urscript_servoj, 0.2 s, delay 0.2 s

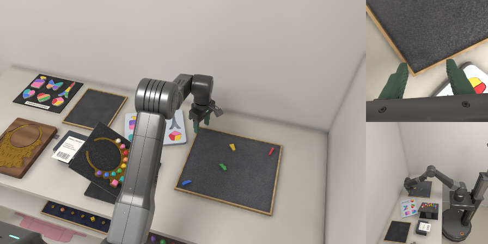R joints -3 62 52 0 65 118, 729 -35 61, 0 0 -100, -91 42 0, 54. Torso joints 509. Base. Camera -178 -249 1084, 65 21 -73, 29 -96 -2
servoj([-0.0457, 1.0898, 0.9137, -0.0015, 1.1343, 2.0524])
rq_move(130)
set_torso([0.509])
set_base([0.000, 0.000, 0.0000])

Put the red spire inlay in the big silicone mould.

servoj([0.1331, 1.1149, 0.8596, -0.0019, 1.1647, 1.7822])
set_base([0.000, 0.000, -0.0001])
